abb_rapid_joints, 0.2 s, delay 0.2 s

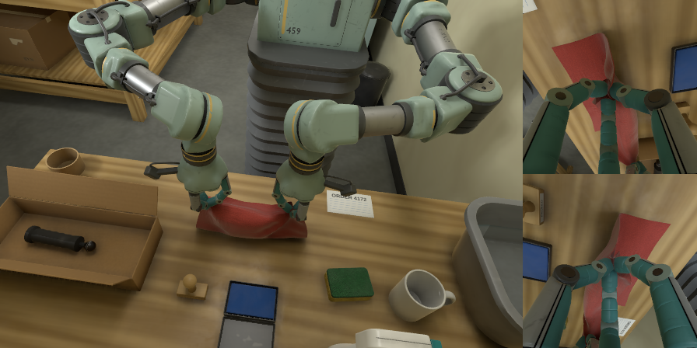R joints 83 36 -89 94 -129 106 38, 525 -184 139, -1 0 -100, -98 22 1, 0, tips 0 -3 145, 8 8 146, -6 3 140. L joints 83 12 -89 85 -132 109 56, 514 3 139, -1 0 -100, 96 30 -1, 2, tips 0 7 146, 10 -5 145, -7 -6 146. Torso joints 465. Camera 890 -54 676, -66 -3 -75, -12 99 6
T_ROB_R: MoveAbsJ [83.4,35.6,-89.4,94.3,-128.8,105.7,38.2], vmax, fine, tool0;
T_ROB_R: g_MoveTo 0.0;
T_ROB_R: Set_thumb [0.0,-3.4,145.0];
T_ROB_R: Set_index [7.6,7.5,145.7];
T_ROB_R: Set_middle [-6.4,3.1,139.7];
T_ROB_L: MoveAbsJ [82.8,11.7,-88.6,84.9,-131.6,108.6,55.5], vmax, fine, tool0;
T_ROB_L: g_MoveTo 2.1;
T_ROB_L: Set_thumb [0.0,7.1,145.5];
T_ROB_L: Set_index [9.7,-5.1,145.0];
T_ROB_L: Set_middle [-6.7,-6.1,145.8];
Set_torso [465.0];

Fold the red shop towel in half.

T_ROB_R: MoveAbsJ [73.8,37.5,-90.4,99.1,-134.7,98.4,45.3], vmax, fine, tool0;
T_ROB_R: g_MoveTo 30.9;
T_ROB_R: Set_thumb [0.0,23.9,123.8];
T_ROB_R: Set_index [-26.5,-15.3,112.1];
T_ROB_R: Set_middle [15.4,-8.7,121.9];
T_ROB_L: MoveAbsJ [73.8,12.6,-90.8,89.3,-138.3,103.2,62.5], vmax, fine, tool0;
T_ROB_L: g_MoveTo 35.9;
T_ROB_L: Set_thumb [0.0,-21.0,124.2];
T_ROB_L: Set_index [-23.2,13.5,114.6];
T_ROB_L: Set_middle [26.8,14.9,112.4];
Set_torso [466.1];
